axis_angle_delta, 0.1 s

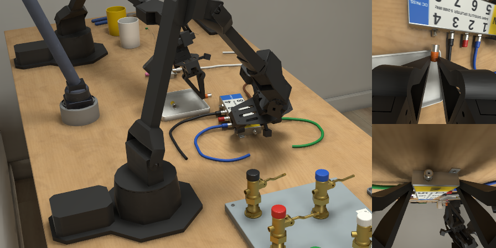R 373 -247 18, -8 71 -70, -99 -11 0, 66. L 305 -94 47, 22 -28 -93, -14 -96 25, 10. Camera -152 -1491 731, 25 85 -46, 95 -31 -5

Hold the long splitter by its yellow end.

right rotation: -0.15 0.81 -0.57 0.1
left position: 0.2 -0.2 -0.7; rotation: 0.03 -0.35 -0.94 1.6; gripper: 0.6
